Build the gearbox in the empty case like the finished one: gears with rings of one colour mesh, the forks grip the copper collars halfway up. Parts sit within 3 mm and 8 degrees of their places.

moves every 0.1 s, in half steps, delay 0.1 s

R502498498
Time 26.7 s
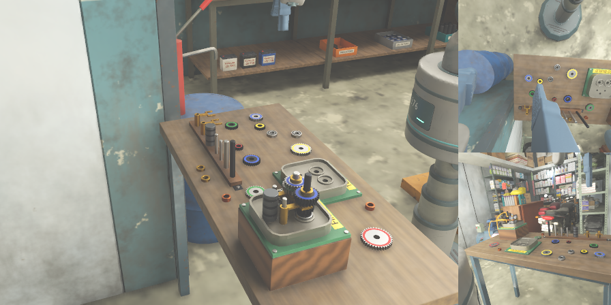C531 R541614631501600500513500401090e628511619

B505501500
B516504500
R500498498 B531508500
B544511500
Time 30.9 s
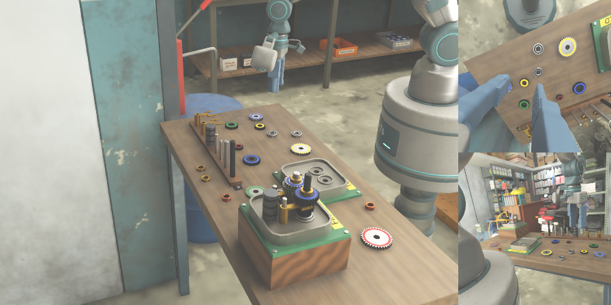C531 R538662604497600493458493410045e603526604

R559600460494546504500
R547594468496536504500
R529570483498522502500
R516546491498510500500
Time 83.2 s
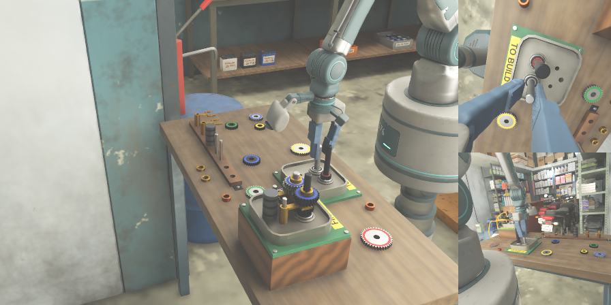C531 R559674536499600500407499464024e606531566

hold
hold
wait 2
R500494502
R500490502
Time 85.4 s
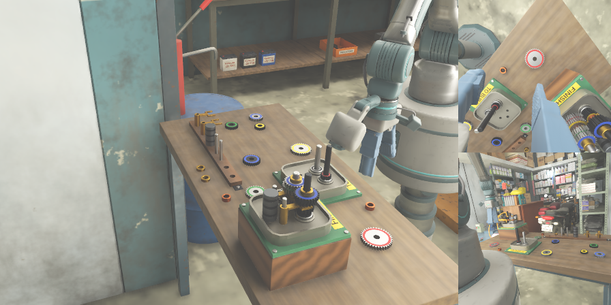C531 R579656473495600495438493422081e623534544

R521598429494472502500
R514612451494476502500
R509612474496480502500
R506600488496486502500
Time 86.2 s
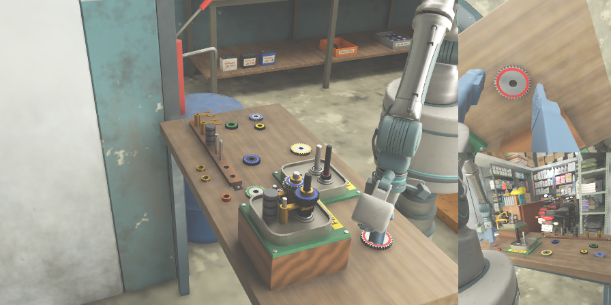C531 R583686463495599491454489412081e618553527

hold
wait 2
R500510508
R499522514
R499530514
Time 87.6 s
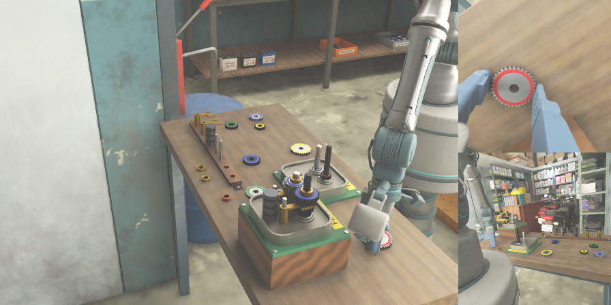C531 R582693465495599491454490412069e616557526

hold
hold
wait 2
R500488500
R500472500
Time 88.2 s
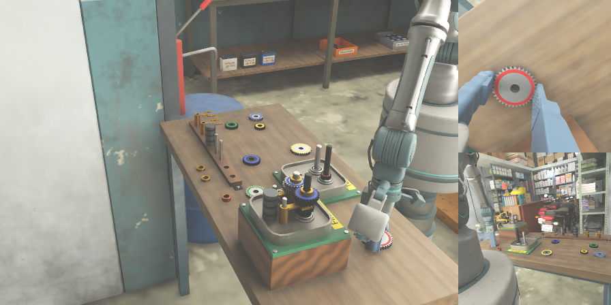C531 R582693465495599491454490412068e616557526

R500438502
R502408506
R498382510
R497374516500502498500
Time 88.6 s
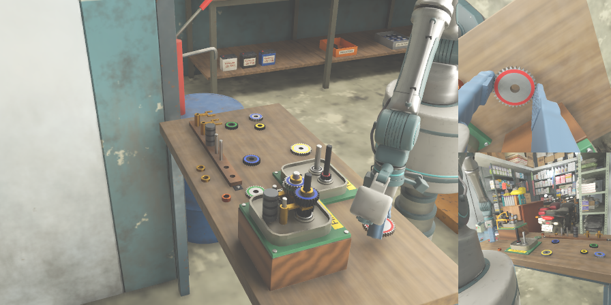C531 R582677466495599490454489412068e619547532

R489372528500506498500
R482384547502510500500
R469418575502512500500
R456454600502514500500
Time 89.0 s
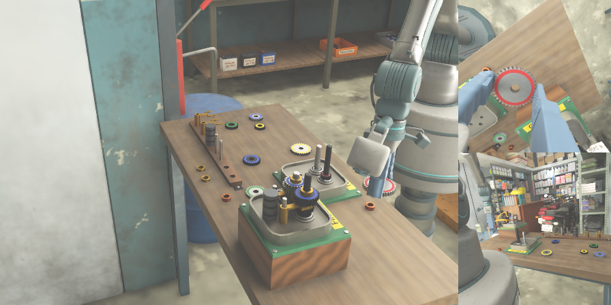C531 R578655474494599490449489415068e622534545

R448482616502516500500
R448492620502516500500
R450498620502516500500
R448498620502516500500
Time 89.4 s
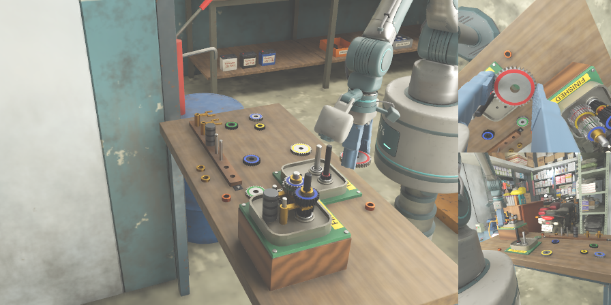C531 R565654500494599491439489422068e619528558

R448496620502518500500
R448496620502516500500
R448496620502514502500
R448500618502514502500
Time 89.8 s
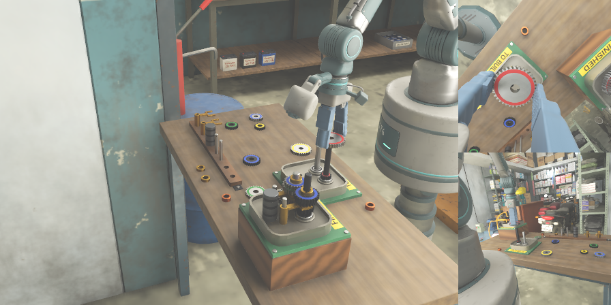C531 R555653521493599491432489428068e616525569

R454512606502512500500
R463524589502508500500
R476532557502504500500
R489528526
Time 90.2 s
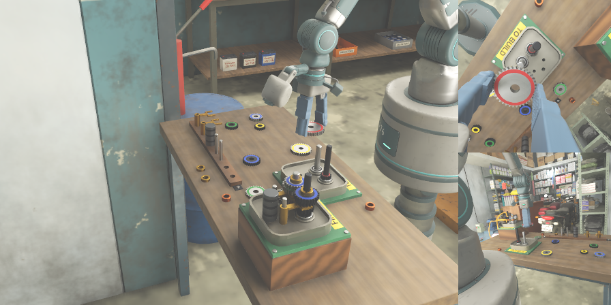C531 R547658539492599492427489432068e611525575

R500518506
R502504502
hold
hold
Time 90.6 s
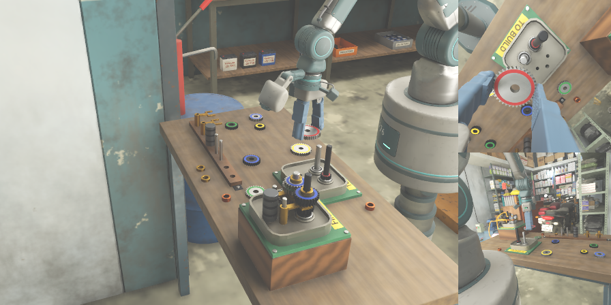C531 R547660539492599493427489432068e609526575

hold
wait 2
R506498496
R512500490
R519504481
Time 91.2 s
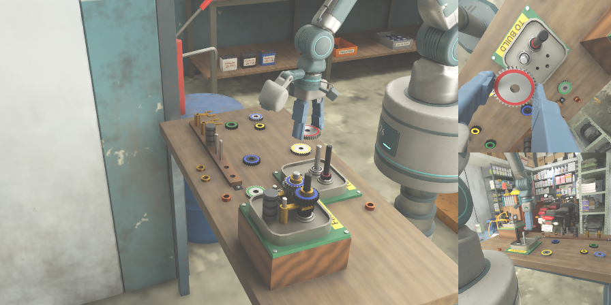C531 R547661538492599492427489432068e609526574

R523506475
R525506471
R525506473
R521504479500500500500
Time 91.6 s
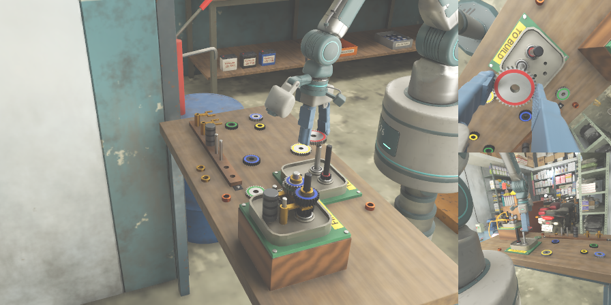C531 R551663533492599493427489432068e610527571

R515502485
R510502494
R504504500
R502506502
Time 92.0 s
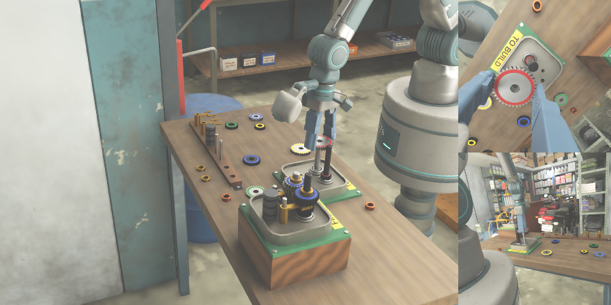C531 R554664530492599493427489432068e611527569

R502510502
R502522502
R502536504
R502552504
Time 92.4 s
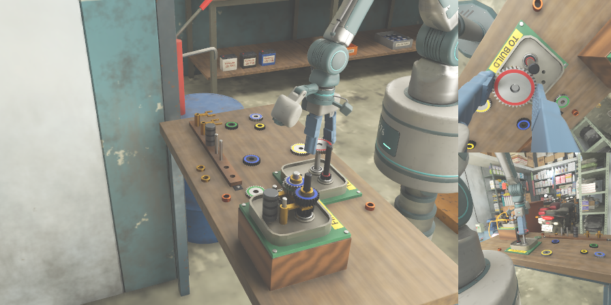C531 R554668530492599493427489432068e608530567

R502560504
R502556504
R502542504
R502524504
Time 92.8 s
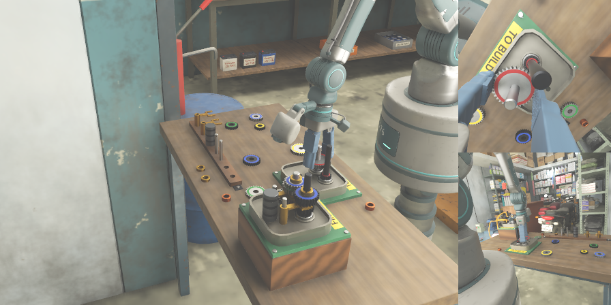C531 R554681531492599493427489432068e601536563

R502510502
hold
R502500502500500500510
R502500502500500502505
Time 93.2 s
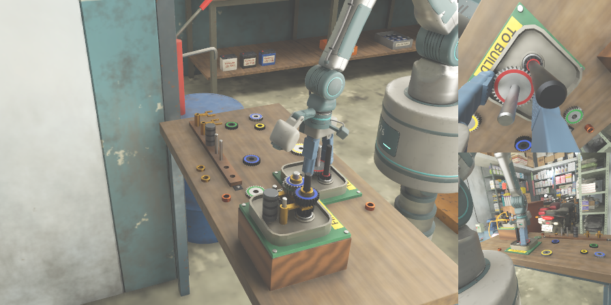C531 R554683531492599493427489432068e600537562

hold
hold
hold
hold
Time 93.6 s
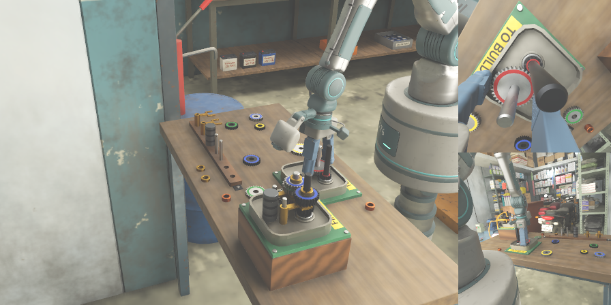C531 R554684531491599493427489432073e600537562

R500494502
R500490502
R500480500
R500468500
R500444500
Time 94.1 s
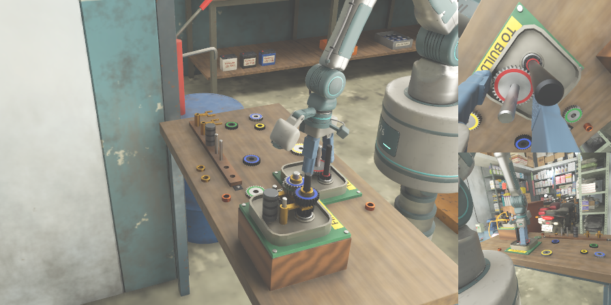C531 R554681531491599493427489432073e602535563

R500424504
R497412516
R491418534500502500472
R477450569500506498500
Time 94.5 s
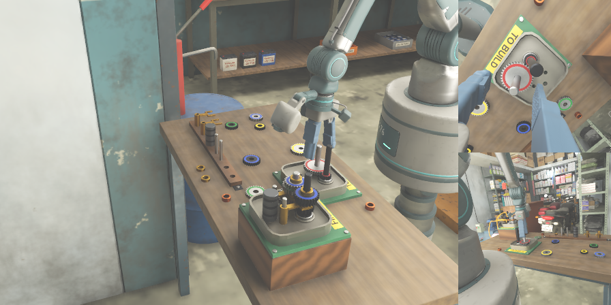C531 R553665533491599493427489432070e610527571

R464488599500510498500
R456516618500514500500
R456522620500516500500
R458524620502516500500
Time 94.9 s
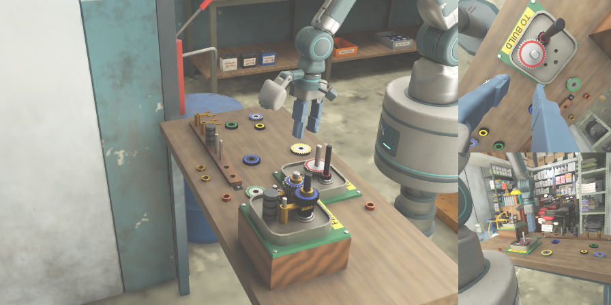C531 R545665551492599493422489438045e606527580

R458524622502518500500
R458526620502518500500
R456526620502520500500
R456526620502520500500
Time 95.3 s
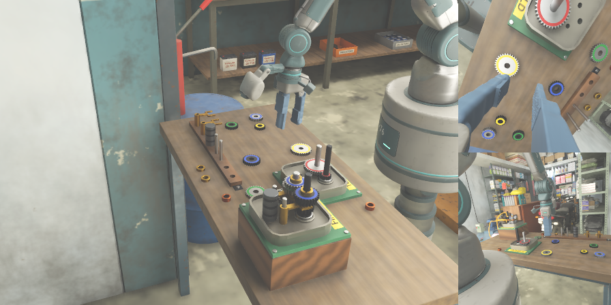C531 R534670578492599494414490450045e597531591

R458526620502518502500
R458530618502516502500
R460534614502516500500
R464542601502514500500
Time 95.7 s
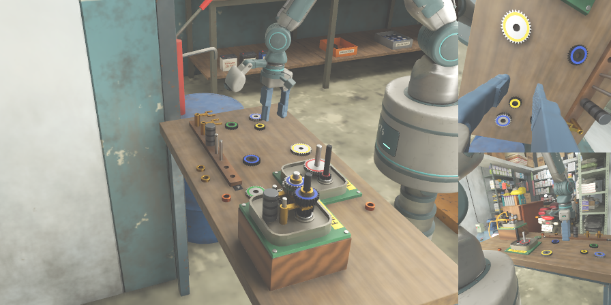C531 R526676599491599495409490459045e589537603

R471546581502510500500
R482542551
R493532522502502502500
R500516506
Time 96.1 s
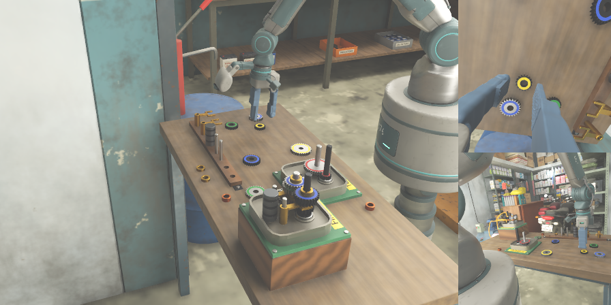C531 R520684613492600495407491464045e583544610

R502506500
hold
hold
hold
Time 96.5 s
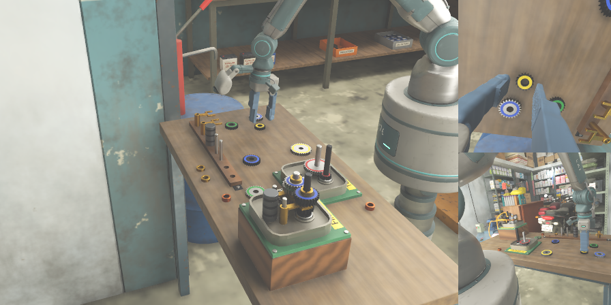C531 R520686614491600496407490465045e582545610

hold
hold
R502496496
R502496494
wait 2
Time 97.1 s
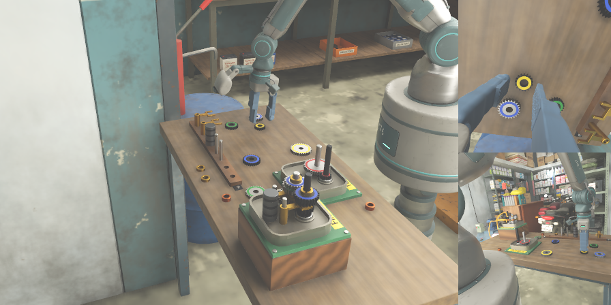C531 R520686613491600496407490465045e582545609

R502498500
R504500500
R506510498
R506522496
R506528496
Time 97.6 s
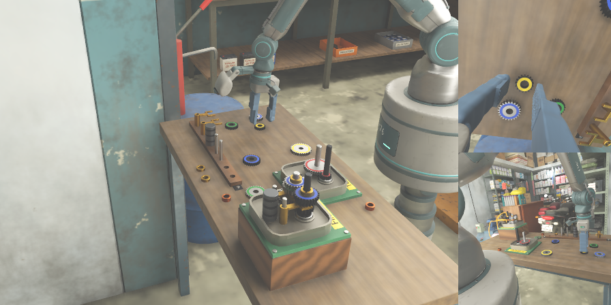C531 R521688613491600496407490465045e581546609

R506528498500500500493
R506520500
R504512500
hold
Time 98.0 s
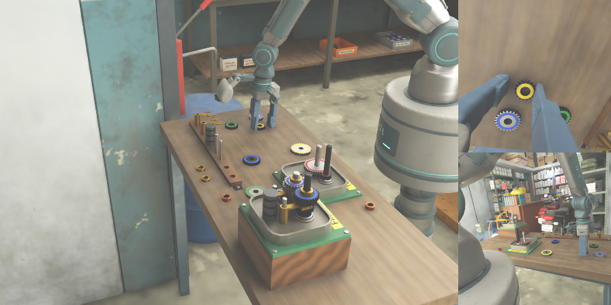C531 R522693613491600496407491465038e579549610

hold
hold
R502504500500500502500
R502504500500500502486
hold
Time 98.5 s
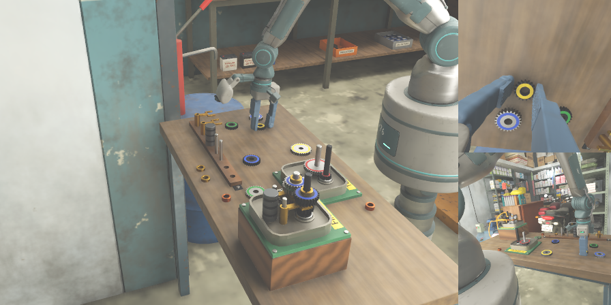C531 R522693613492600497407491465038e579549609

hold
R498502498
hold
hold
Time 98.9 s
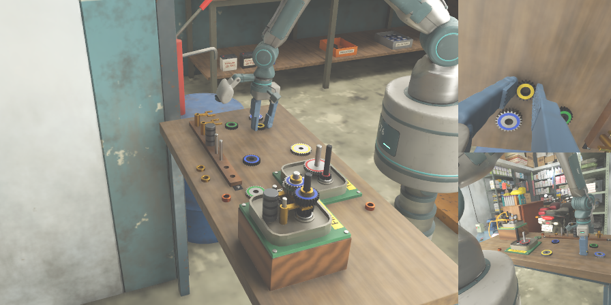C531 R522693613491600496407491465032e579549610

hold
R500502498500500502490
hold
hold
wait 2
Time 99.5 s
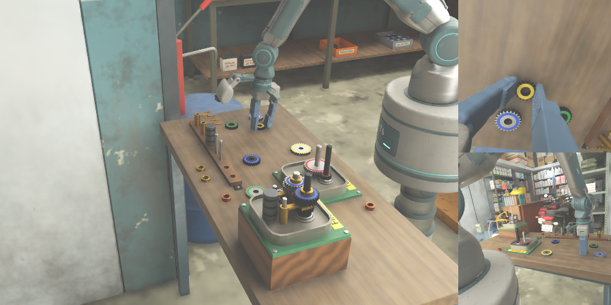C531 R522693613491600497407491465031e579549609

hold
R502490498
R504474494
R511448480
R520430457
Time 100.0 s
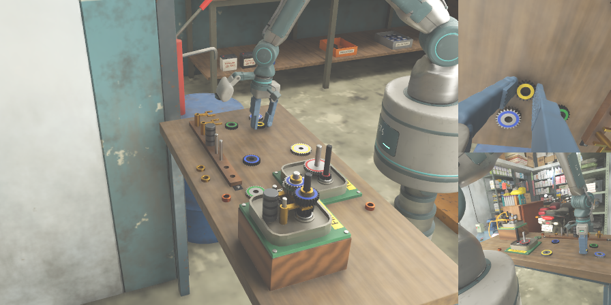C531 R522689611490599496407490465031e582545608

R531428429
R541434406
R546444394
R548452388
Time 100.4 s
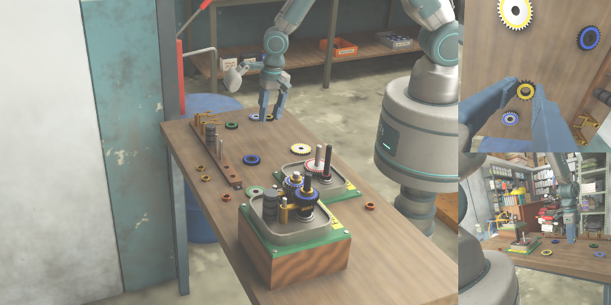C531 R530675595490599497407490465031e593534598

R548458388
R548458388498500498500
R548458388
R548458386
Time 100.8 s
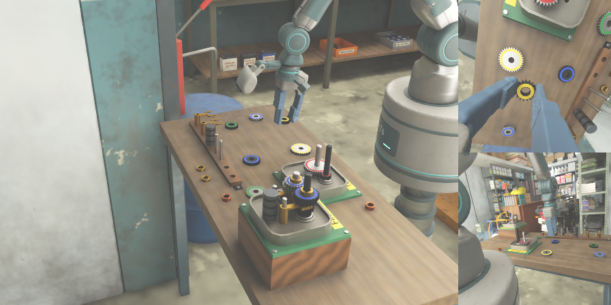C531 R540667572491600497407490465031e603527587

R548460386
R550458388
R550460388
R548460390
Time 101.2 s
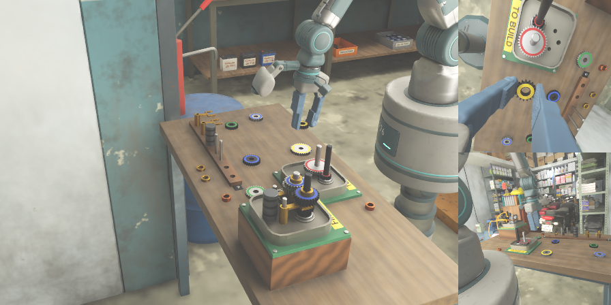C531 R550659550490599497407490465031e613523579

R544466398
R539470411
R528484435
R519494461
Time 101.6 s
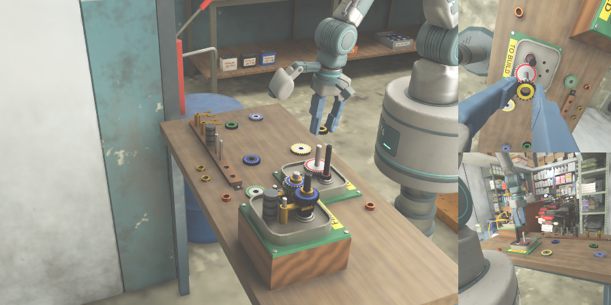C531 R558654532490599498407490465031e619522572

R509498484
R504498496
hold
hold
hold
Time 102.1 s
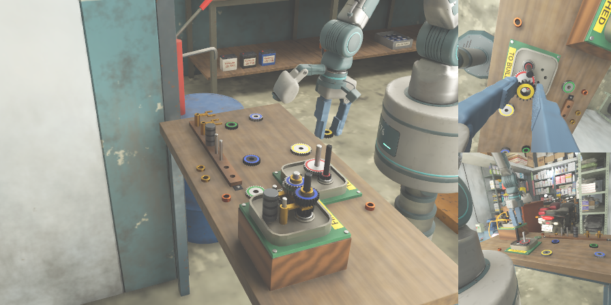C531 R559654529491600497407490465031e619522572

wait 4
R500496506
hold
hold
hold
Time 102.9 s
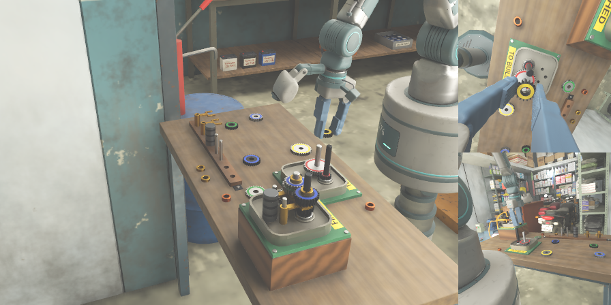C531 R559654530491600497407490465031e619522572

R504502496
R506504490
R507508482
R509510478
R509510480
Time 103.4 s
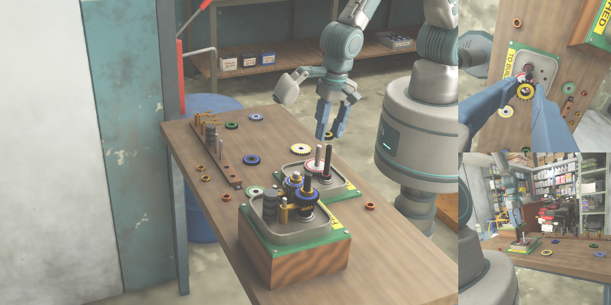C531 R560656526491600497407490465031e618523569

R507508486
R504506494
R502506500
R502506502
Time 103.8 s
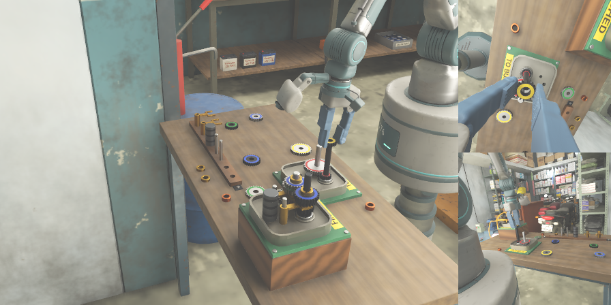C531 R561658524491600497407490465031e617525567

R502510502
R502520502
R502532502
R502546502
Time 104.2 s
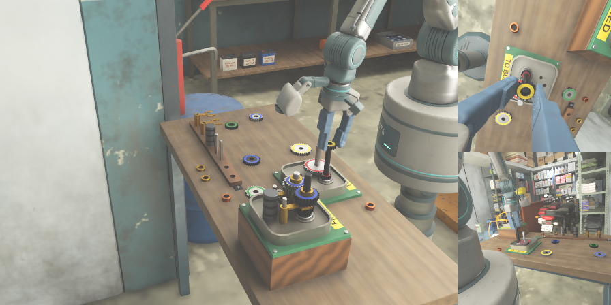C531 R561662524491600497407490465031e615526565

R502556502
R502562502
R502558500
R502548500
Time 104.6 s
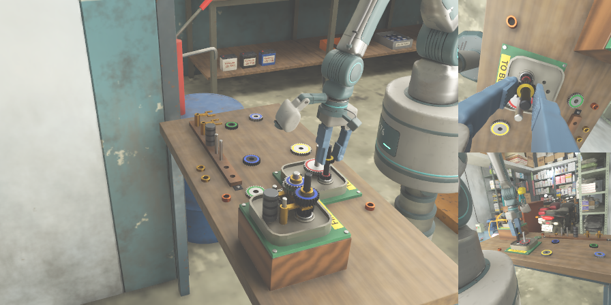C531 R561674524491600497407491465031e609532560

R502536502
R502520502
R502510502
R502502502
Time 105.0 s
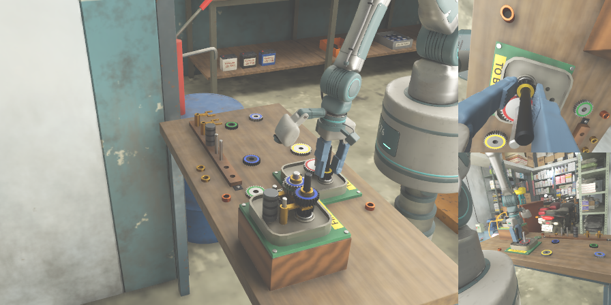C531 R561681524491600497407490465031e606535558

R502500502500500500510
R502500502500500500506
hold
hold
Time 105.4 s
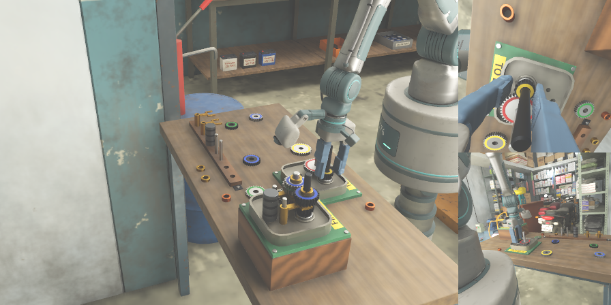C531 R561681524491600497407491465039e605536558

hold
hold
R500494502
R498490502
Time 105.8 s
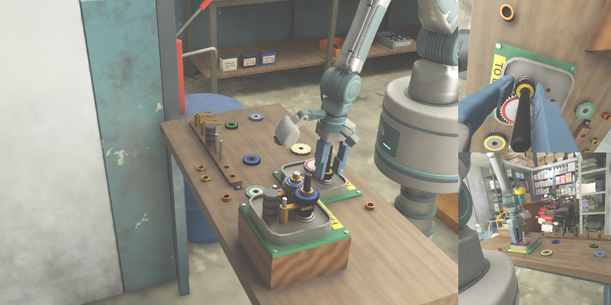C531 R561681524491600497407491465038e606536558

R498480500
R500468502
R502444502
R502422502
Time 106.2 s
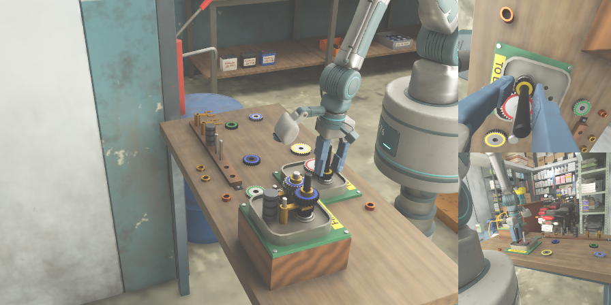C531 R560675524491600497407490465038e609532560

R502402502
R500396510500500500535
R492416546
R481448589
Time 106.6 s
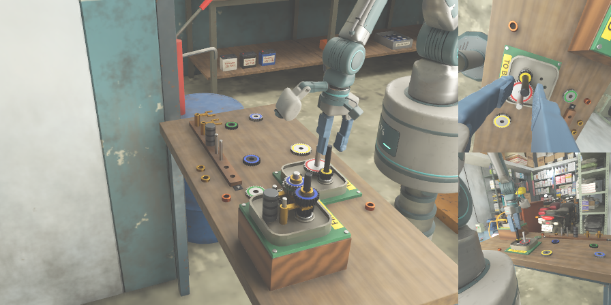C531 R560658525490599497407490465038e618523570

R472478619
R469490625
R471498627
R473504625
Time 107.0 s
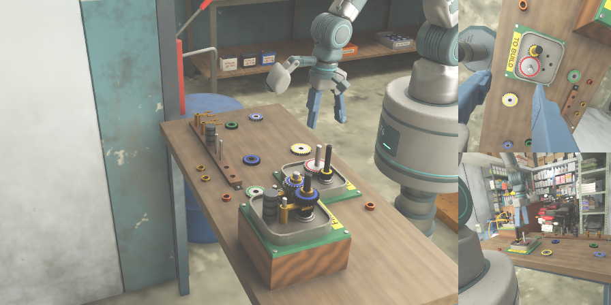C531 R554653547491600496407490465073e618520581

R474526617
R478554601502500500500
R485590573
R490610544
